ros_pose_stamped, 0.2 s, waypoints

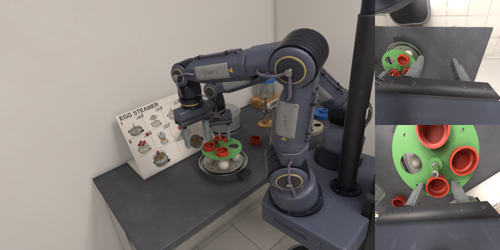R 441 96 123, 0 0 -100, 64 77 0, 61. L 303 321 271, 0 0 -100, 15 99 0, 61. Camera -281 753 688, 74 -51 -44, -62 -77 -15
right_pose: {position: {x: 0.4411, y: 0.0964, z: 0.1231}, orientation: {x: 0.341, y: 0.940, z: 0.002, w: 0.000}}
right_gripper: {position: 0.0608}
left_pose: {position: {x: 0.3026, y: 0.3209, z: 0.2708}, orientation: {x: 0.076, y: 0.997, z: 0.000, w: 0.001}}
left_gripper: {position: 0.0613}

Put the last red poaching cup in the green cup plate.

right_pose: {position: {x: 0.4400, y: 0.0928, z: 0.1403}, orientation: {x: 0.337, y: 0.941, z: 0.001, w: 0.000}}
right_gripper: {position: 0.0678}
left_pose: {position: {x: 0.3025, y: 0.3208, z: 0.2708}, orientation: {x: 0.076, y: 0.997, z: 0.000, w: 0.002}}
